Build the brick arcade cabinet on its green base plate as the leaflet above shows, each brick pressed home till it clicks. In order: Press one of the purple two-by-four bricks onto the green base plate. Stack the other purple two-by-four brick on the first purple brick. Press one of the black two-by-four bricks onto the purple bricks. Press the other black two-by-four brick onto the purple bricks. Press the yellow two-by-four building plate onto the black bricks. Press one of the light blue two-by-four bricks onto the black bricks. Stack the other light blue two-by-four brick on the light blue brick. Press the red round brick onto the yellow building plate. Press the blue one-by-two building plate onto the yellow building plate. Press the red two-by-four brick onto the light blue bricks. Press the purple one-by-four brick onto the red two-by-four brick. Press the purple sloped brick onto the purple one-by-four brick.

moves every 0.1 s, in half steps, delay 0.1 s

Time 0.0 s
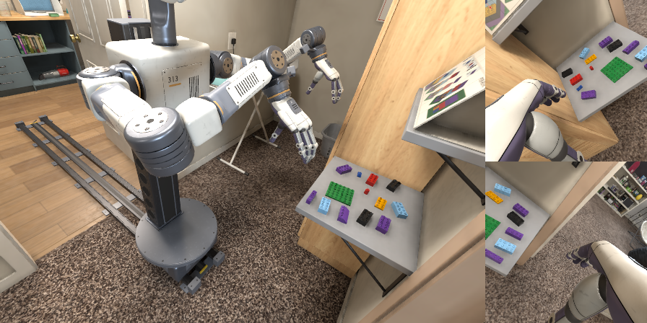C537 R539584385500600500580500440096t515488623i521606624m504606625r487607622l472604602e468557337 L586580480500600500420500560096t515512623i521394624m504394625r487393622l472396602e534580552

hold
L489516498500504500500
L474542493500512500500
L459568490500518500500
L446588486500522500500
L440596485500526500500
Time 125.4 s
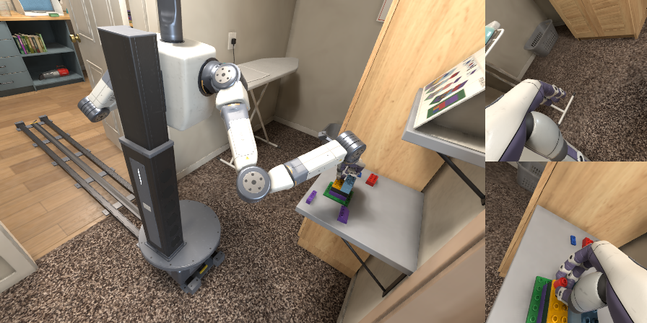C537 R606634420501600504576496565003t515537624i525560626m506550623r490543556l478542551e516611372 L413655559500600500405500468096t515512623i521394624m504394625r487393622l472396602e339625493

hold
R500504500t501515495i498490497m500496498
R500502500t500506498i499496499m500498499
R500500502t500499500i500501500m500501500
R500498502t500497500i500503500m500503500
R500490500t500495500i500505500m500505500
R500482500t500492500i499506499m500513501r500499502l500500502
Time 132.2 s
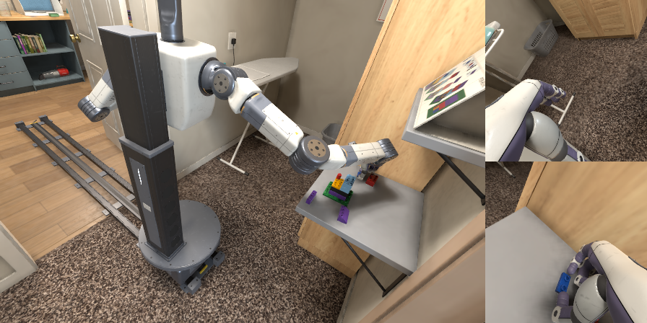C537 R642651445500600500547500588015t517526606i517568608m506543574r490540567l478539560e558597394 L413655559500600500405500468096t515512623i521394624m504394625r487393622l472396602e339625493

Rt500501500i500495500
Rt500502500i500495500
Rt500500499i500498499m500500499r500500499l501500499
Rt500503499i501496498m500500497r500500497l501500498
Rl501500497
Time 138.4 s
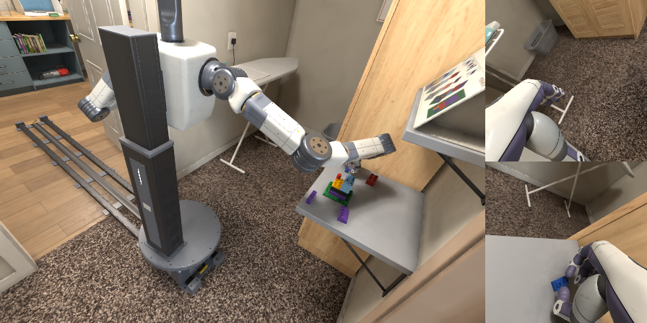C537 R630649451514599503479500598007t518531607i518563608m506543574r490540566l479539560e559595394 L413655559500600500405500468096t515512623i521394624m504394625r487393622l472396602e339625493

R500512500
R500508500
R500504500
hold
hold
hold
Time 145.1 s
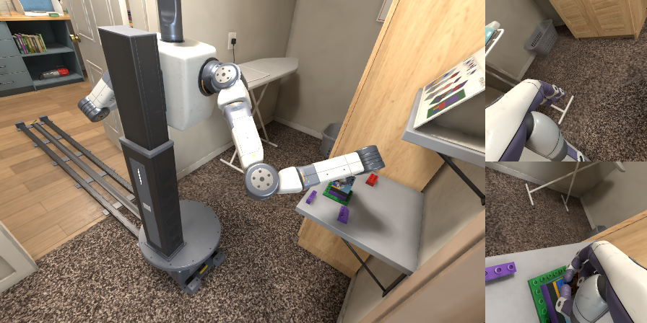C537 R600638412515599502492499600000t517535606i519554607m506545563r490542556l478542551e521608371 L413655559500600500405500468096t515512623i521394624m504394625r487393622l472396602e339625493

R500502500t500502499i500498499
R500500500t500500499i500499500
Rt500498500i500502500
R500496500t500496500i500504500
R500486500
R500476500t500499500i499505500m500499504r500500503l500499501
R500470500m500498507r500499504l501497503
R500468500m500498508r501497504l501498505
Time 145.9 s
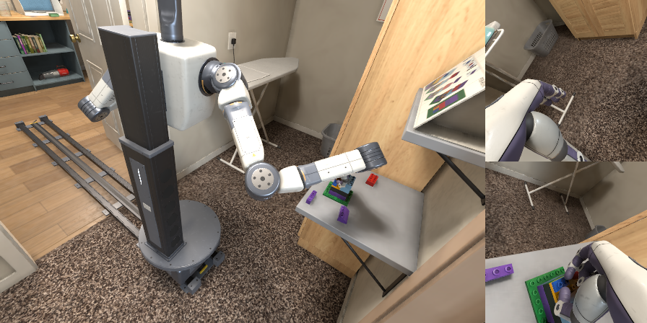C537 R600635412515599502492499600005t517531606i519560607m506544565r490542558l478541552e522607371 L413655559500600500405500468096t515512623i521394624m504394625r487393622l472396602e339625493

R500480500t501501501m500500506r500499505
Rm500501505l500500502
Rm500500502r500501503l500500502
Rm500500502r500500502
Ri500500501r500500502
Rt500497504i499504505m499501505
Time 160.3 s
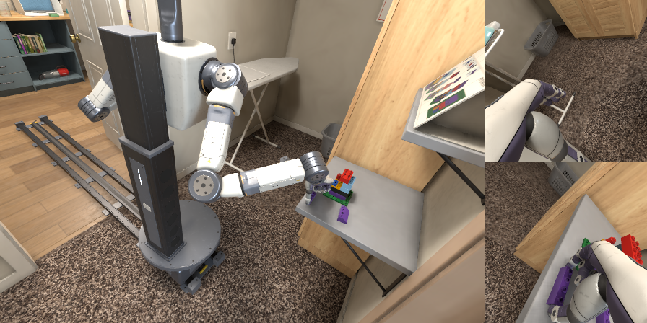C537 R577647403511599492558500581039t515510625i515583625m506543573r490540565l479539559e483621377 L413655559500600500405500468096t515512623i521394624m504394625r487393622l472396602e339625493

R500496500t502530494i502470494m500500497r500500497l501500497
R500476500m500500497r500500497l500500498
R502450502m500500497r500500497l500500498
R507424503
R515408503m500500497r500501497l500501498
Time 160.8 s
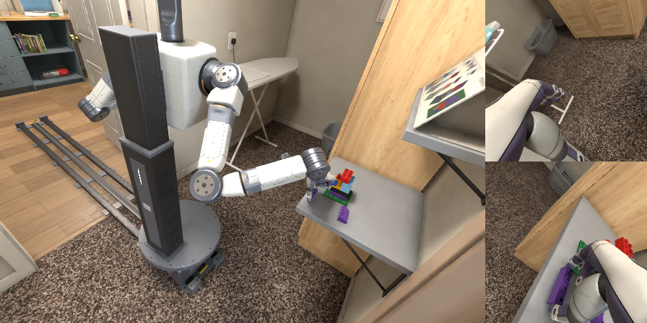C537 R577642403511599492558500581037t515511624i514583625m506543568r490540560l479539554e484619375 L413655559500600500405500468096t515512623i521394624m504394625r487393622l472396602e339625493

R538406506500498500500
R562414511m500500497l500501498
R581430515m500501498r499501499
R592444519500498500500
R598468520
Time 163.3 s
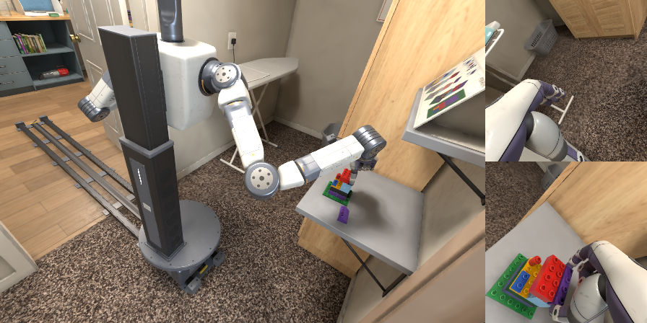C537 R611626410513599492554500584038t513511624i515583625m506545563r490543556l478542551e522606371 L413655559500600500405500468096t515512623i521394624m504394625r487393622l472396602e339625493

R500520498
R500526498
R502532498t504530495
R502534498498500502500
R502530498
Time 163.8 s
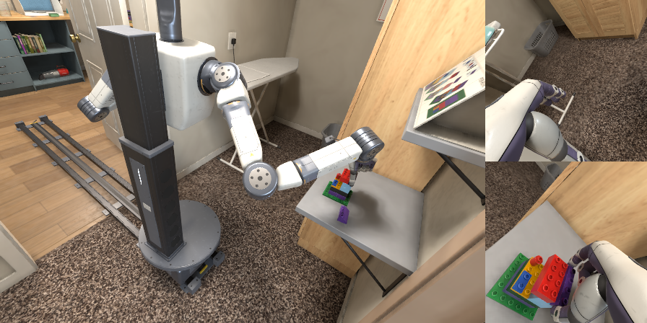C537 R611628410514599492554500584039t512510624i515582625m506545563r490543556l478542551e521607371 L413655559500600500405500468096t515512623i521394624m504394625r487393622l472396602e339625493

hold
hold
R502506498
R500498498
R500494498
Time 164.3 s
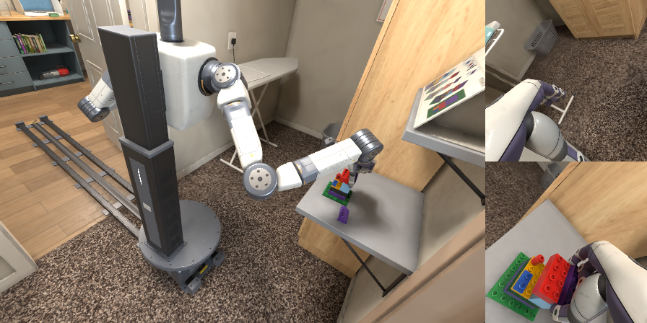C537 R612629410514599491554500584037t513511624i516581625m506545562r490543556l478542551e521607371 L413655559500600500405500468096t515512623i521394624m504394625r487393622l472396602e339625493

R500492498
hold
R500496500
hold
hold
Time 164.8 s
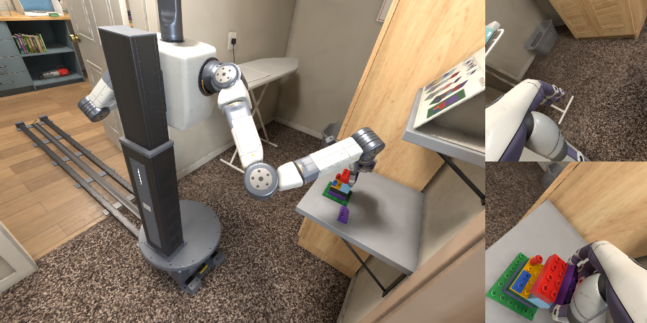C537 R611627409513599491554500584036t514511624i517580625m506545562r490543556l478542551e521607371 L413655559500600500405500468096t515512623i521394624m504394625r487393622l472396602e339625493

R498500500493502497500
R498500502489504494500
R498500502486504493500
R498500502488504492500
R498502500493502495500
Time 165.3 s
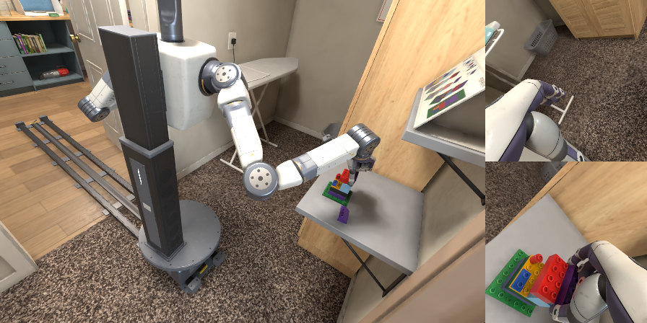C537 R611627410517597483556505582036t514511624i517580625m506545562r490543556l478542551e521606370 L413655559500600500405500468096t515512623i521394624m504394625r487393622l472396602e339625493

hold
hold
hold
R498500500498502500500t501515499i500486499
R498500500496504501500t500501500i500499500
Rt500498500i500502500
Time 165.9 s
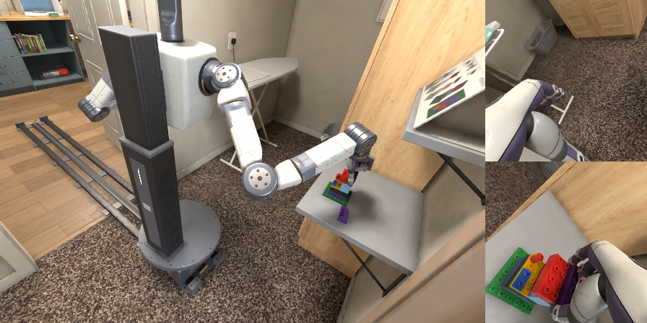C537 R611627410518596480558506581037t514511624i517581625m506545562r490543556l478542551e520606370 L413655559500600500405500468096t515512623i521394624m504394625r487393622l472396602e339625493

R500502500t500496500i500503500
R500504500t501491500i500509500m500500502r500499502l500499501
R500504500t501491500i499510500m500497505r500498504l501498505
R500504500t501495500i499507500m500498508r500499503l500499504
R500504500t501500500i499501500m500499508r500499506l501498504
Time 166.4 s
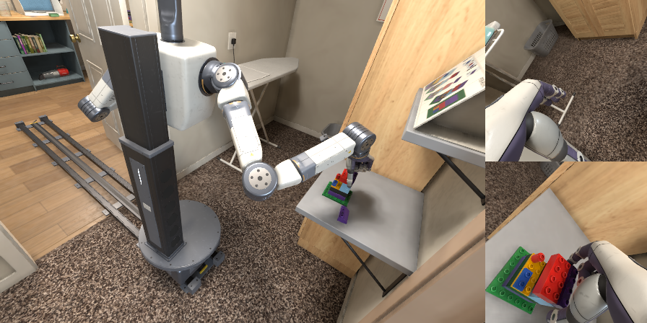C537 R611628410517596479558507581051t514501624i516592625m506543566r490541559l478540554e520606370 L413655559500600500405500468096t515512623i521394624m504394625r487393622l472396602e339625493

Ri499499500m500501506l500499504
Rm500501504r500499505l501499504
Rr500500502
Rr500500502
Rl500500501
hold
R500498500
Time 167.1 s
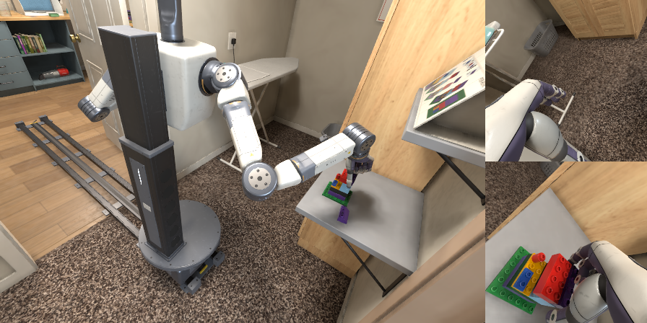C537 R611628410518596479558507581051t515502624i515592625m506544574r490541566l479539559e520606370 L413655559500600500405500468096t515512623i521394624m504394625r487393622l472396602e339625493

R500492500
R500484500502500502500
R502474498509498504500
R503470497514498509500
R505468497517496511500
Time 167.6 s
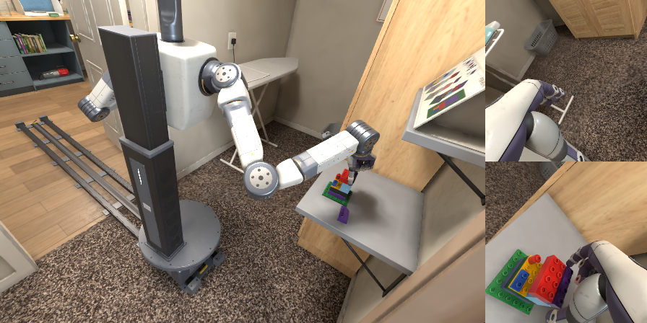C537 R611624409516597483557505582051t515502624i515592625m506544574r490541566l479539560e521605370 L413655559500600500405500468096t515512623i521394624m504394625r487393622l472396602e339625493

R505472497516496509500
R503484497511498506500
hold
R500500500
hold
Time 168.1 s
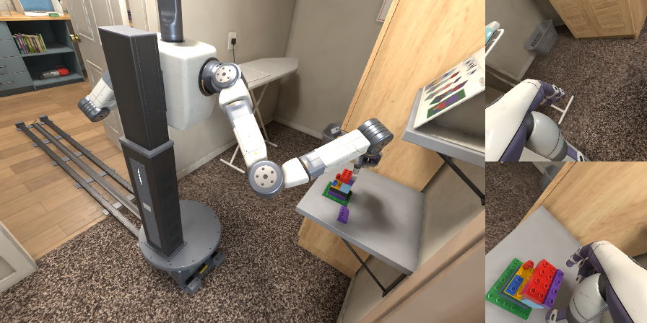C537 R612620409510599493556500583051t515502624i515592625m506544574r490541566l479539560e525604371 L413655559500600500405500468096t515512623i521394624m504394625r487393622l472396602e339625493

Rt500506500i500494500
Rt500512500i500488500
Rt500512500i500488500
Rt500511500i500488500
Rt500510500i500488500
Rt500509500i500488500
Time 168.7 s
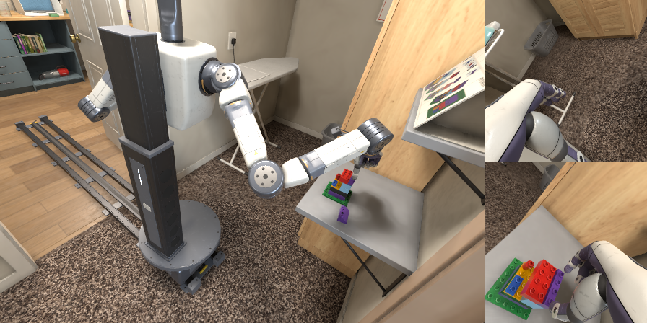C537 R612620409510599493556500583029t515516625i515576625m506544574r490541566l479539560e525604371 L413655559500600500405500468096t515512623i521394624m504394625r487393622l472396602e339625493

Rt500509500i500490500
Rt500509500i500495500
Rt500502499i500496499
Rt501511497i502487496m500500498r500500498l500501498
Rt500504499i500495499m500499500r500499500l500501500
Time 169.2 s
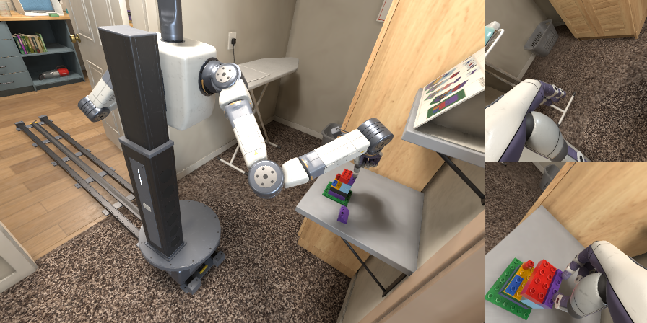C537 R612620409510599493556500583012t515527624i515564625m506544574r490541566l479539560e525604371 L413655559500600500405500468096t515512623i521394624m504394625r487393622l472396602e339625493

Rt501513497i502489497m500500498r500500498l500501498
Rt502519494i503484494m500500497r500500497l501500497
Rt500498501i500503501m500500501r500500501l501500501
Rt499490503i498513504m500500502l500500502
Rm500500503r500500502l500500502
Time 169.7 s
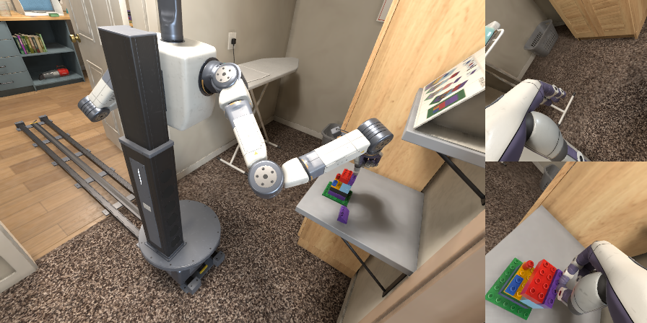C537 R612620409510599493556500583000t516538622i518554623m506543572r490540564l479539558e525604371 L413655559500600500405500468096t515512623i521394624m504394625r487393622l472396602e339625493

Ri498506501r500500501l500500501
Ri499502500
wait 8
R498502500
R498504500
R500506500
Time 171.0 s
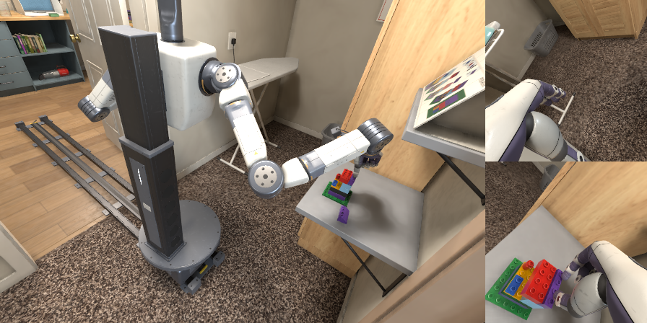C537 R612620409510599493556500583009t515530624i515564625m506544574r490540566l479539560e525604371 L413655559500600500405500468096t515512623i521394624m504394625r487393622l472396602e339625493

R500508500
R500510500
R500514500
R498518500t500499500
R498522500t500498501
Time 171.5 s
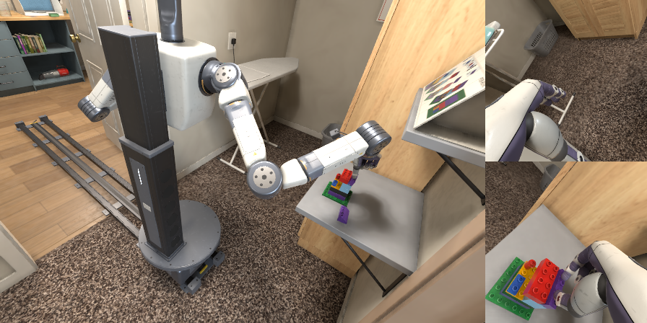C537 R611622409511599493556500583008t515531624i515563625m506544574r490540566l479539560e524605371 L413655559500600500405500468096t515512623i521394624m504394625r487393622l472396602e339625493

R500526500
R503526497t500497501i499503501
R505528497t500496501
Ri499504501
R505526495t500496502
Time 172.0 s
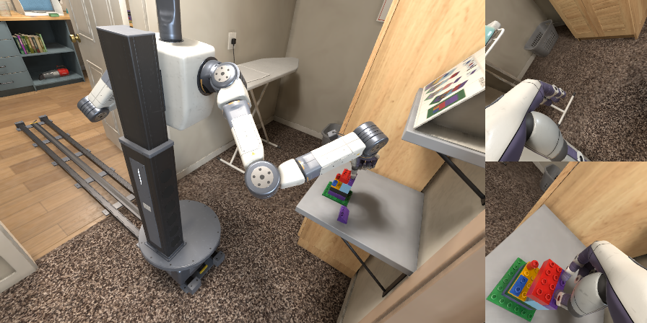C537 R611623410511599493556500583006t515531624i515562625m506543574r490540566l479539560e523606371 L412655559500600500405500468096t515512623i521394624m504394625r487393622l472396602e339625493

R505516495t500495502i499506502
R505504495
R505490497
R503480497t500494501i499506501
R500482500t500494501i499505501
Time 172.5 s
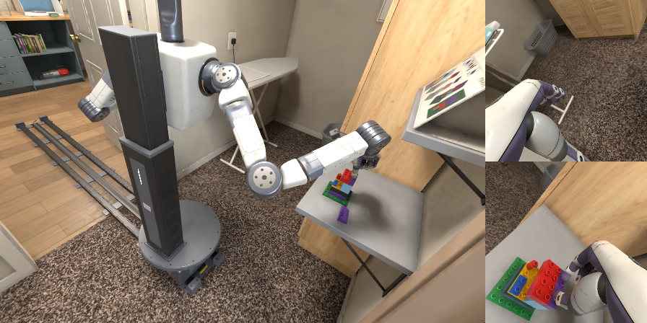C537 R611621409510599493556500583010t515529625i515565626m506544574r490540566l479539560e524605371 L413655559500600500405500468096t515512623i521394624m504394625r487393622l472396602e339625493

Rt500500499i500500499
Rt500503499i500498499
Ri500497499
Ri500499500
Rt500497501i500505501m500500504
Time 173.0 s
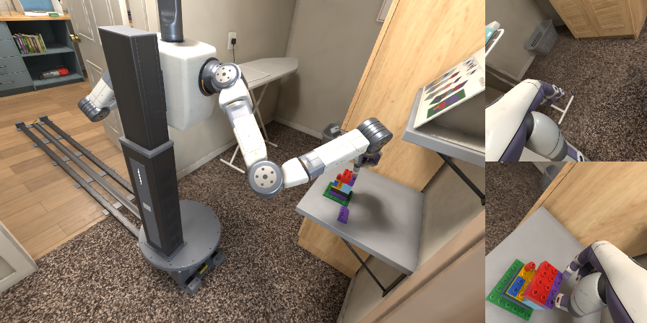C537 R611620410510599493556500583011t515528625i515565625m506544574r490540566l479539560e525604371 L413654559500600500405500468096t515512623i521394624m504394625r487393622l472396602e339625493

Rt500484502i502519502m499504520
Rt500470501i505530501m498525542
Rt500465498i505531499m497553545
Rt500474496i506523496m501552528
Ri505512497m502535509
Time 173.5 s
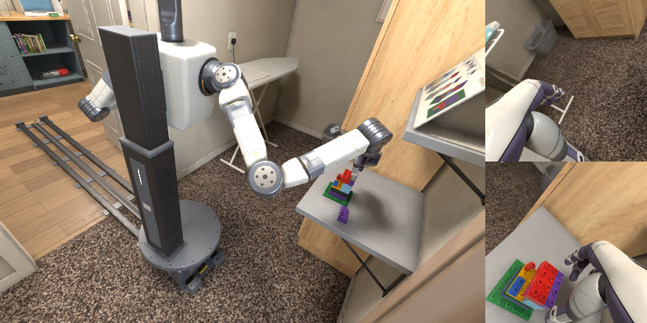C537 R611620410510599493556500583077t515496625i520598626m504579623r490540566l479539560e525604371 L413655559500600500405500468096t515512623i521394624m504394625r487393622l472396602e339625493

Rm502518500
hold
hold
hold
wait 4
R486484481498498500500t500508502i500491502m500495500
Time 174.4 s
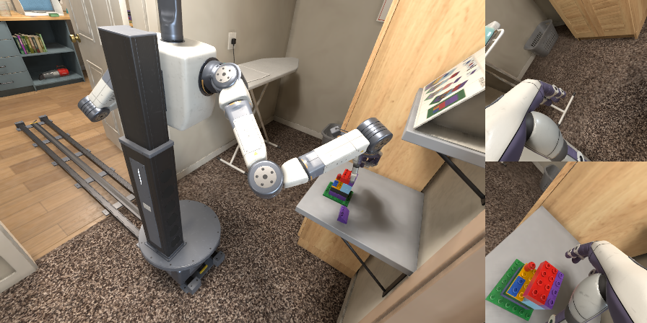C537 R611620410510599493556500583096t515488623i524606624m506606626r490540566l479539560e525604371 L413655559500600500405500468096t515512623i521394624m504394625r487393622l472396602e339625493

R469468460496498501500
R449470435496496499500t500507501i500493501
R442488420496494499500m500495500
R455526415498492500500i500501500m501500500
R478562425498490502500t500508501i500497500m500496500r500500499l500500499
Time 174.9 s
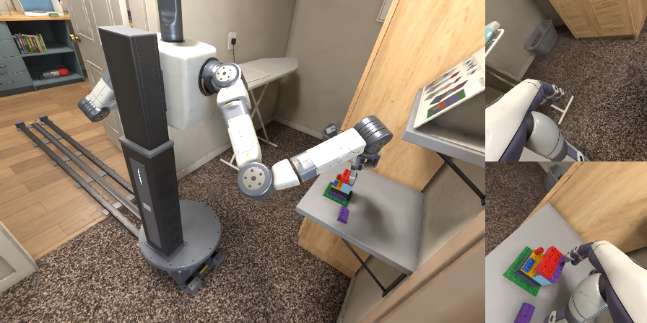C537 R602615397511599491553502585088t515496624i524597626m506601625r490540566l479539560e517605367 L413655559500600500405500468096t515512623i521394624m504394625r487393622l472396602e339625493

R503590446500490502500t500500501i500500499m500498500r499500500l500499500
R518600472502492500500t500499500
R518590488503496497500i500502500l500500501
R509568496
R504536499
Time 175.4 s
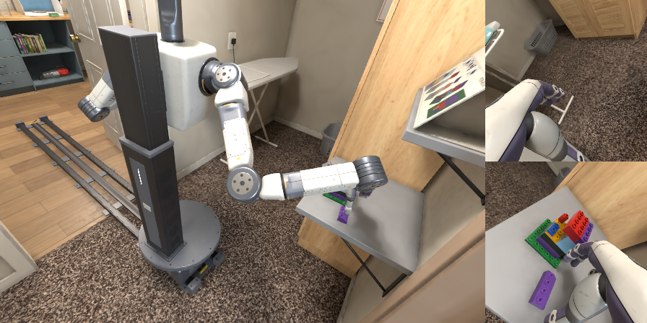C537 R602636385512599493547501588085t515497625i524597625m506598625r490540566l478539560e511611370 L413655559500600500405500468096t515512623i521394624m504394625r487393622l472396602e339625493

Rr501500500
R500502500
hold
R500502500t500504500i500496500m500495500
R500512502
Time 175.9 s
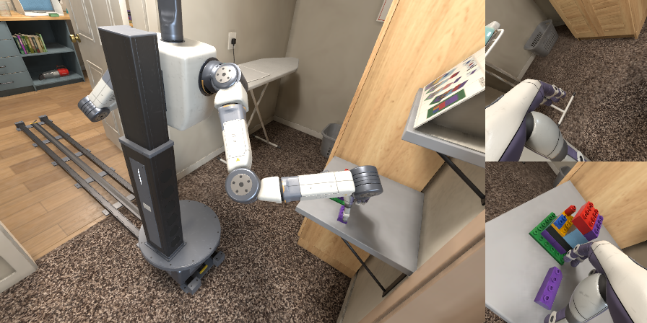C537 R602641385512599493547500588086t515497625i524597626m506598625r490540566l478539560e510612371 L413655559500600500405500468096t515512623i521394624m504394625r487393622l472396602e339625493

R500524500t500504500i500496500m500495500
R500530500t500504500i500496500m500495500
R500526500t500504500i500496500m500495500
R500518500t500504500i500496500m500495500
R500510500t500504500i500496500m500495500
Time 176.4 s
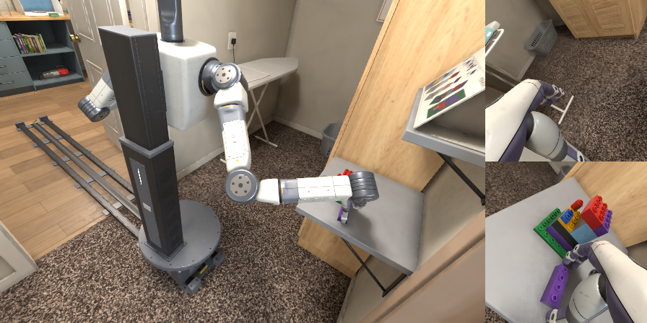C537 R602646385512599493547500588072t515503625i524590626m506590625r490540566l478539560e510614372 L413655559500600500405500468096t515512623i521394624m504394625r487393622l472396602e339625493

R500504500t500504500i500496500m500495500
Rt500504500i500496500m500495500
Rt500504500i500496500m500495500
Rt500499500i500496500m501500500
Ri500496500
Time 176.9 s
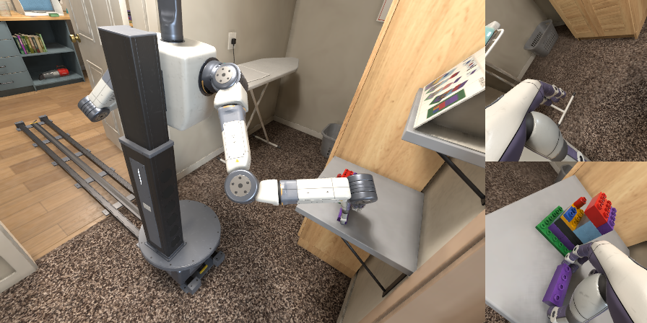C537 R602648385512599493547500588061t515507625i524584626m506583626r490540566l478539560e509615373 L413655559500600500405500468096t515512623i521394624m504394625r487393622l472396602e339625493

Rt500506500i500498500m500496499l501500499
Rt501524497i499491499m499488497r500500498l501500498
Rt503539493i499484498m499482496r500500497l501500497
R500496500t503543490i498480497m499480495
R498478502t503543489i498478496m500477494r500500497l500500497
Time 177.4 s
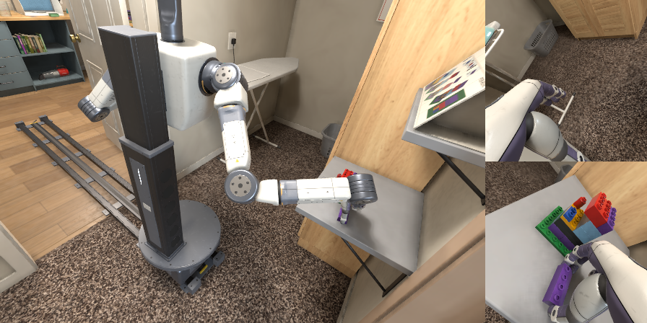C537 R602648385512599493547500588058t515510624i524582625m506582625r491540564l479539558e509615373 L413655559500600500405500468096t515512623i521394624m504394625r487393622l472396602e339625493

R495454503r500500497
R489428506l500500498e500474480
R486408511500502500500r500500497l501501498
R488400521500506500500
R493402532500506500500r499500497l500501498
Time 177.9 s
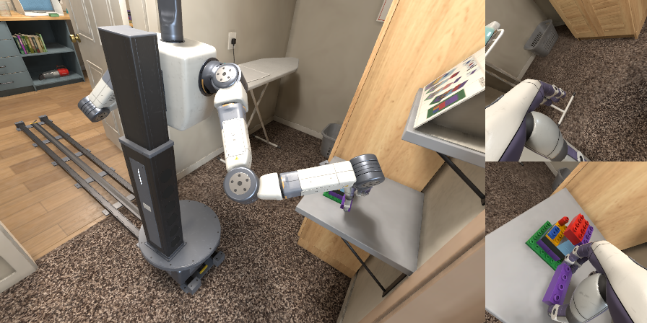C537 R600631387513599493548500588057t515510625i523582625m507582625r491540560l479540554e509610369 L413655559500600500405500468096t515512623i521394624m504394625r487393622l472396602e339625493

R507416554500506500500
R523436571500508502500
R540472579500508502500r500501499l500501498
R547504578500506500500
R541526559500504500500
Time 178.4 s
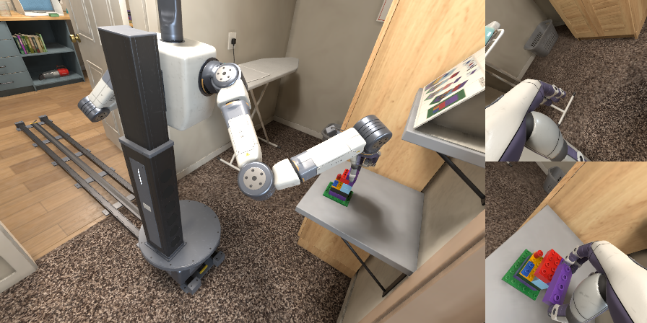C537 R605615403511599492554501584057t515510625i523582625m507582625r490540557l478541552e519604368 L413655559500600500405500468096t515512623i521394624m504394625r487393622l472396602e339625493

R529530539502504500500r500501499
R514522519
hold
R500500500500500498500r500502499
hold
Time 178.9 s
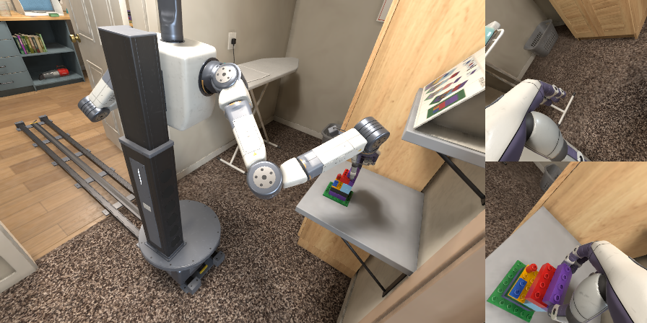C537 R610620411511599492556500583057t515510625i523582625m507582625r490541556l478541551e524605371 L413655559500600500405500468096t515512623i521394624m504394625r487393622l472396602e339625493

hold
R500504498501498504500
R500508498501498506500
R500508498
R500506500
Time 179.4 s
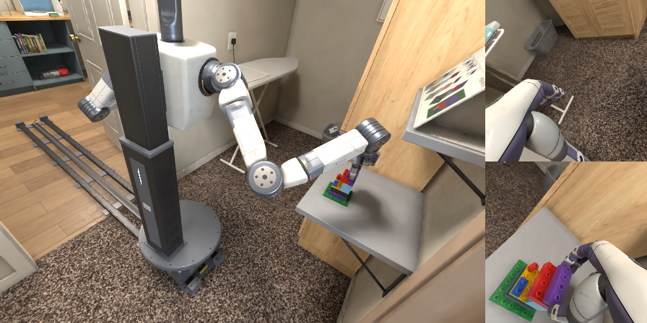C537 R610621410509599492555501584057t515510625i523582625m507582625r490543556l478541551e524605371 L413655559500600500405500468096t515512623i521394624m504394625r487393622l472396602e339625493

R500506500
R500508500
R500514500
R500524500
R500530498
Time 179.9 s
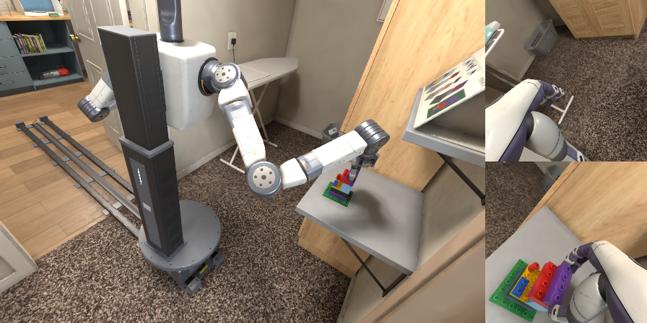C537 R610622410510599493555501583057t515509625i523581625m507581625r490543556l478541551e524605371 L413655559500600500405500468096t515512623i521394624m504394625r487393622l472396602e339625493

R500536498
R502538498
R501534496
R501534496
hold
R501524496
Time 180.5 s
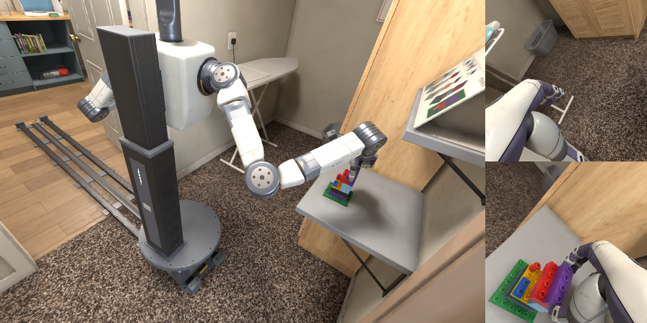C537 R610623411511599493555500583057t514508624i523580625m506580624r490543556l478541551e523606371 L413655559500600500405500468096t515512623i521394624m504394625r487393622l472396602e339625493

R501514496
R501508496
R499504496
R500504498498500502500
hold
